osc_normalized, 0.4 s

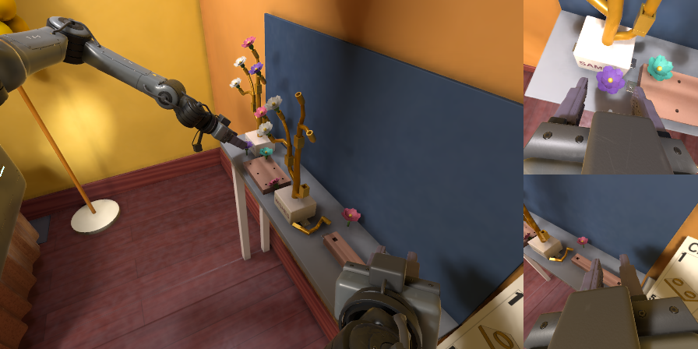R 553 -268 281, 78 47 -41, 59 -78 23, 27. L 580 420 79, 71 6 -70, 9 -100 0, 65. Base. Camera 304 -388 616, 32 70 -64, 90 -43 -3

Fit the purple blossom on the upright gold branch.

[0.000, 0.000, 0.000, 0.000, 0.000, 0.000, 0.42, 0.023, 0.001, -0.021, 0.000, 0.000, 0.000, -0.37, 0.000, 0.000, 0.000]
